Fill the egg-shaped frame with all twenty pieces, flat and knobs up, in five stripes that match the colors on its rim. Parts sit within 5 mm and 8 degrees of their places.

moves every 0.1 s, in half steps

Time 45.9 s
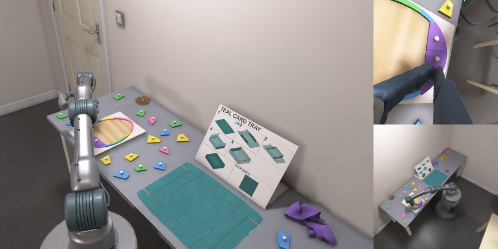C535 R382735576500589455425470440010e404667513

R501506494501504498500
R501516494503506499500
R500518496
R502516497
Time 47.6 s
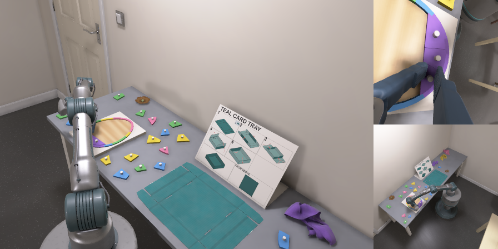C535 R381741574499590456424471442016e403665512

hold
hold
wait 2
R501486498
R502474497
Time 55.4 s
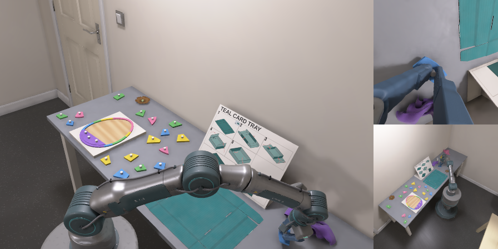C535 R602739429494595531480469593011e514651414

R457458535
R433470556500502500500
R416484574500504500500
R404494586500506500500
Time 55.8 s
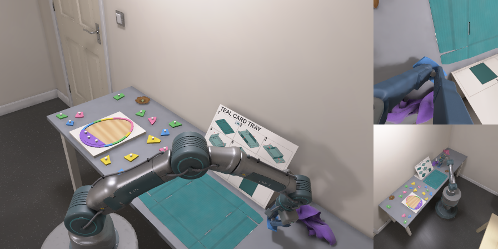C535 R589733440495595531482469593010e504636420

R399496587499506502500
R396496588499504502500
R398496589502504501500
R398496589502506501500
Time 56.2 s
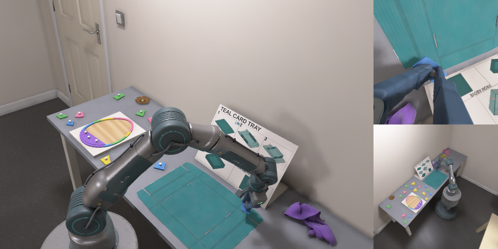C535 R568733460496595530486469594010e490622429

R398496589
R398496589500504500500
R398496589500506500500
R398496589501506503500
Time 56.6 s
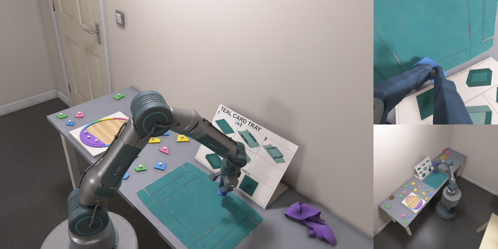C535 R546733480498595530490470595010e476614436

R398496589501504503500
R400498590502504501500
R399496592502504501500
R398496589502504501500
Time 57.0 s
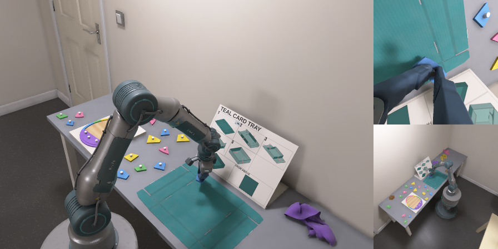C535 R525733501498595530494470595010e465610443

R398496589500506500500
R400498590
R399496592502504501500
R399496592502506501500
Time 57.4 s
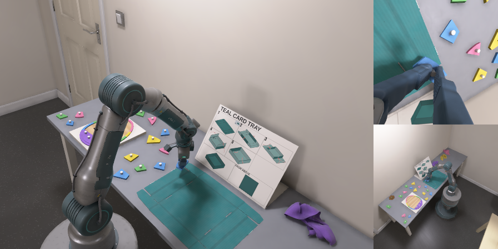C535 R504733520499596530497470596010e455608450

R399496592502506501500
R399498592502504501500
R399498592502504501500
R400496593502504501500
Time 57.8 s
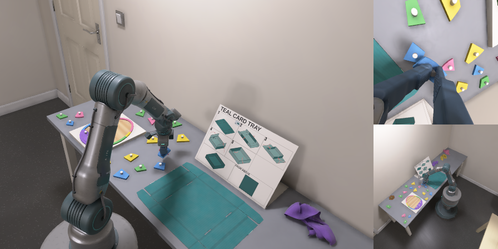C535 R482734541501596530501470596010e447609458

R400496593502504501500
R399498592502504501500
R399498592502504501500
R402498589502506501500
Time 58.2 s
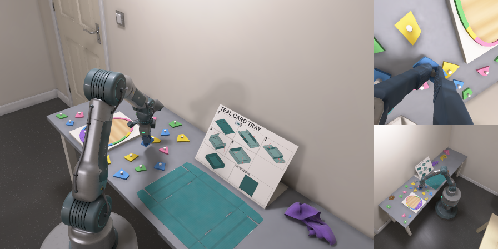C535 R460733561502596529505471595010e439613469

R406498587
R420498574501504503500
R439496557
R464496535502502501500
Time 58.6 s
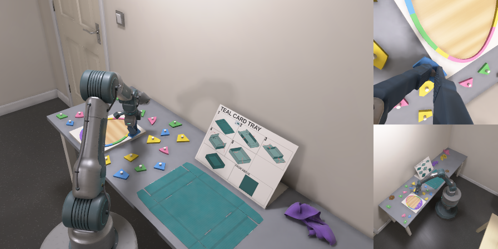C535 R443734577502596529508471595010e433619479

R484496516
hold
hold
R501498498
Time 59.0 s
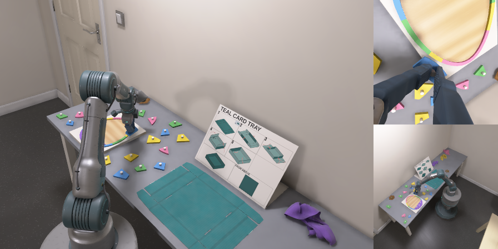C535 R441733579502595530509470595010e432620480

R501498498
hold
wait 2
R505498496
hold
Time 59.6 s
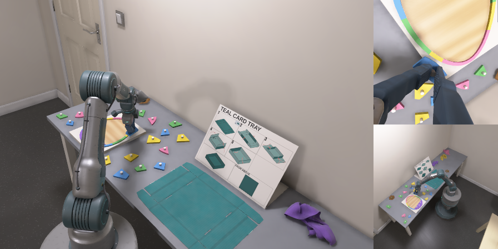C535 R442734579502596530509470595010e432620480

hold
R501496498
hold
B500501500
B499509500
B497521500
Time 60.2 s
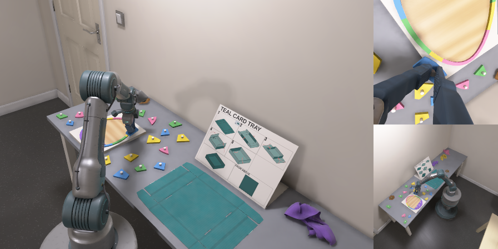C535 R441733579502595530509470595010e431620481

B495534500
B494546500
B493554500
B493560500
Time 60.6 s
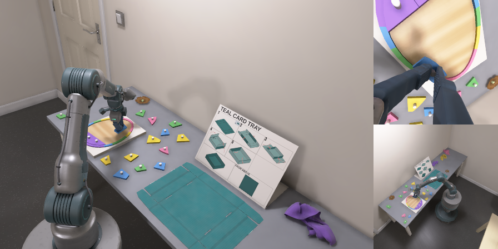C535 R423734585502595530509470595010e413620486

B492562500
B492561500
B493557500
B494550500
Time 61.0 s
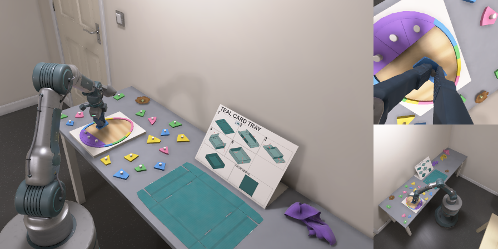C535 R397734592502595530509470595010e388620494

B495540500
B496528500
B498515500
hold
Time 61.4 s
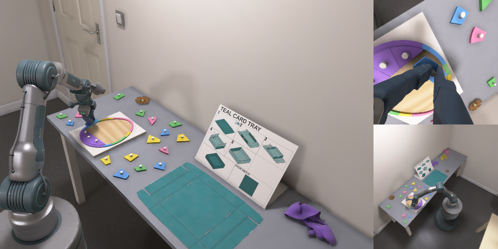C535 R385734596502596530509470595010e376620497

hold
hold
hold
hold
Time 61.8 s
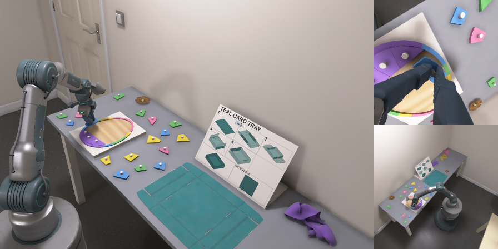C535 R385734596502595530509470595010e375620498

hold
hold
hold
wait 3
R497514498
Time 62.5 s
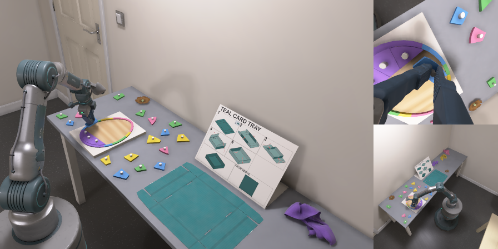C535 R385734596502595530509470595010e376620498

R491530499
R494530499
R498520499
R501514498
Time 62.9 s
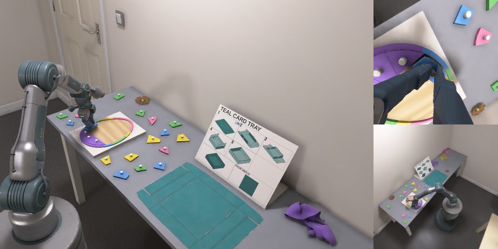C535 R384740597502596530509470595010e375622500

R499512497
R495506497
R492502498
R494500499
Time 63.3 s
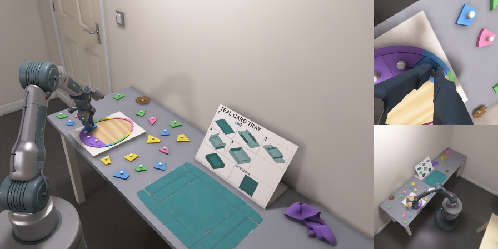C535 R383742597502595530509470595010e375623502

R498500499
R498500499500500500490
hold
hold
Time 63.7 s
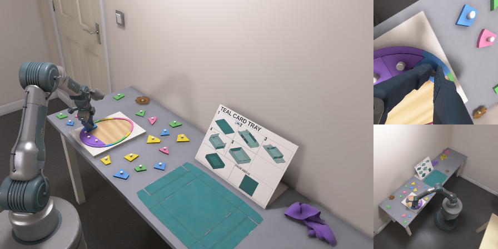C535 R383742597503596529508471595010e375623502

hold
hold
R498498499500500500510
R498498499500500500504
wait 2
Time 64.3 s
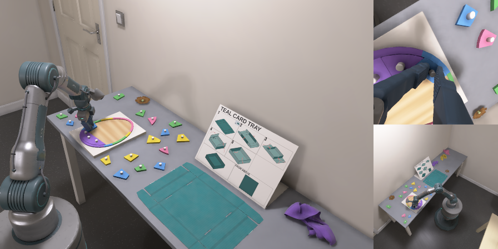C535 R383743597503596529508471595014e375623502

hold
hold
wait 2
R501486498
R501472498
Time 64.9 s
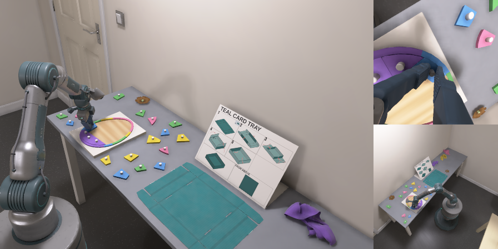C535 R383741597503596529508471595014e375623502

R501464498
R498464499500494500503
R486470504500480500500
R474480508500464500500
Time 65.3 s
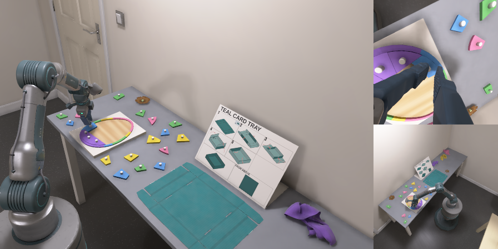C535 R381735598500596529499471596017e374621499

R457490514502444501500
R445496519502426501500
R437500521502414501500
R434504522501410503500
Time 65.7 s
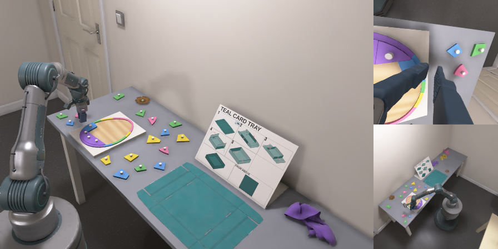C535 R368734602484596525447470580017e374624503

R432510521501408503500
R433516519501408503500
R436520519502410504500
R442522517502414504500
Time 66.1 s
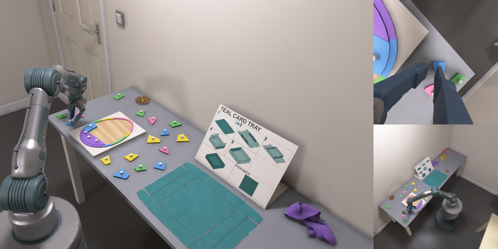C535 R354739607471595510409470529017e371634513

R452518512501426503500
R463514509501442503500
R479506504501466503500
R490502501501484503500
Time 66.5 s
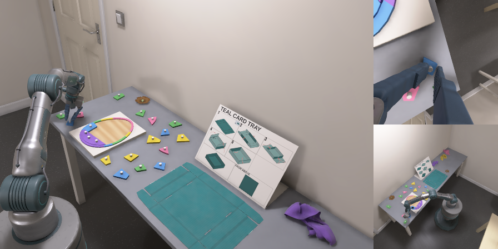C535 R348742610469595499405469494017e369644521

hold
R499498497500498500500
hold
hold
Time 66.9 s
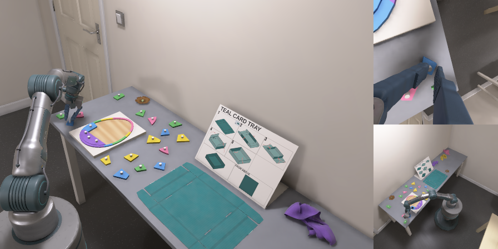C535 R347742610469595498405469492017e368645522

R501510498
R501522498
R499524497
R501518498
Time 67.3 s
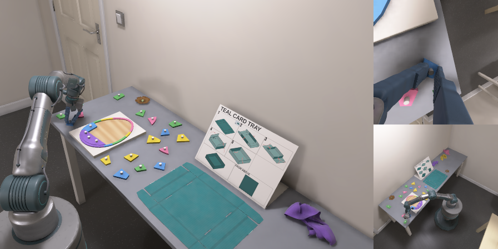C535 R347746610469595498405469493017e368647523

R501510498
hold
hold
R500498496500500500490
hold
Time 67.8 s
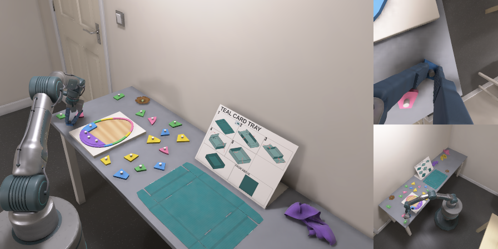C535 R347747610469595498405469493017e368648523

hold
R501498498
hold
hold
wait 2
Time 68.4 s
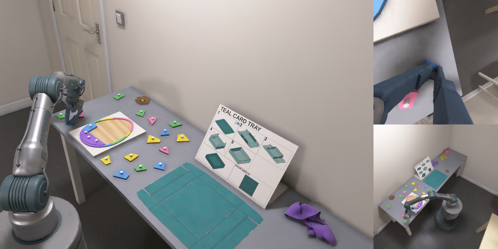C535 R347748610469595498405469493010e368648523

R501482498
R501466498
R502454497500502500500
R506450494500506500500
